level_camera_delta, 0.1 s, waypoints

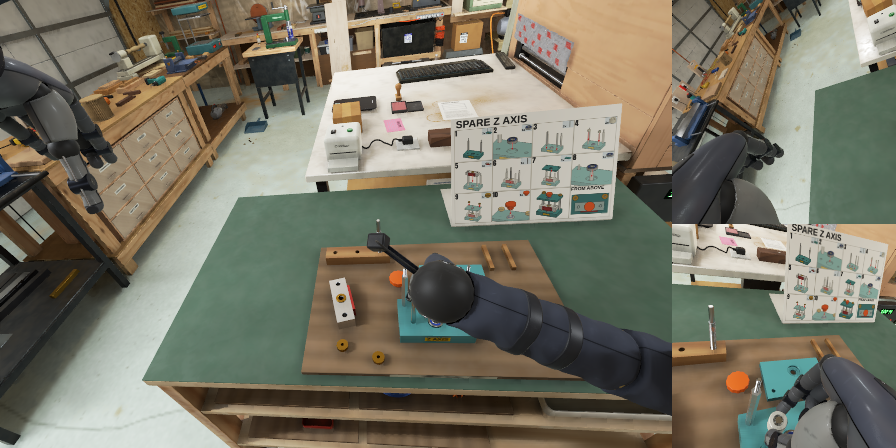R 86 495 369, -28 93 24, 65 0 76, 6, tips 15 31 124, 15 62 126, 7 43 67, -10 42 59, -22 40 54. L -287 149 300, 0 100 0, 44 0 -90, 96, tips 15 12 123, 21 -106 124, 4 -106 125, -13 -107 122, -28 -104 102. Base. Camera 646, -9 64 76, 99 13 0

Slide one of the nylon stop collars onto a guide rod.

R500550500500500500494t501504499i501496499m500500500r500500500l501501498 L499499500 B500500501
